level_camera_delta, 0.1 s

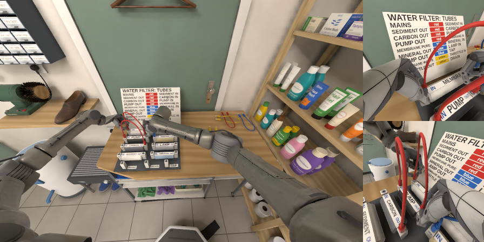R -230 597 509, -28 93 -25, -56 5 83, 1, tips 18 37 122, 19 61 124, 7 49 67, -11 47 60. L -366 594 568, 56 82 -9, -13 -1 -99, 1, tips 18 -38 122, 19 -62 123, 7 -48 68, -11 -47 60. Base. Head 3 43. Camera 1534, 0 69 73, 100 0 0

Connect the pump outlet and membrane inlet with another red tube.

R500505499499500500499t503528486i506474483m500499501r500500500 L500501501500500500499t502474487i505525483m500500500r500501500
